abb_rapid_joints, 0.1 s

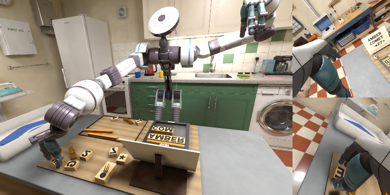R joints 103 10 -73 24 36 -100 114, 966 -322 870, 0 -3 -100, -21 -98 3, 49, tips 22 23 153, 30 91 155, 6 93 155. L joints 42 105 18 117 101 -80 32, 535 450 1347, 0 0 -100, -100 0 0, 119, tips 21 14 152, 30 -130 154, 6 -130 154. Torso joints 449. Base. Camera 1287 231 1288, -90 -31 -32, -31 95 -5
T_ROB_R: MoveAbsJ [102.7,10.0,-73.1,23.7,36.2,-99.8,113.8], vmax, fine, tool0;
T_ROB_R: g_MoveTo 48.6;
T_ROB_R: Set_thumb [21.7,22.9,153.1];
T_ROB_R: Set_index [29.7,91.2,154.9];
T_ROB_R: Set_middle [6.1,92.5,154.6];
T_ROB_L: MoveAbsJ [41.5,105.0,18.4,117.5,100.6,-80.3,31.7], vmax, fine, tool0;
T_ROB_L: g_MoveTo 119.0;
T_ROB_L: Set_thumb [21.4,13.5,151.9];
T_ROB_L: Set_index [29.9,-129.6,153.6];
T_ROB_L: Set_middle [5.7,-130.1,154.5];
Set_torso [448.9];
Set_base [0.0,0.0,0.0];

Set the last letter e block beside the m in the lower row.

T_ROB_R: MoveAbsJ [102.4,8.7,-73.2,21.1,35.8,-98.3,113.6], vmax, fine, tool0;
T_ROB_R: g_MoveTo 40.0;
T_ROB_R: Set_thumb [21.6,26.0,153.1];
T_ROB_R: Set_index [29.7,85.2,154.9];
T_ROB_R: Set_middle [6.1,87.5,154.6];
T_ROB_L: MoveAbsJ [41.5,105.0,18.4,117.5,100.7,-80.3,31.8], vmax, fine, tool0;
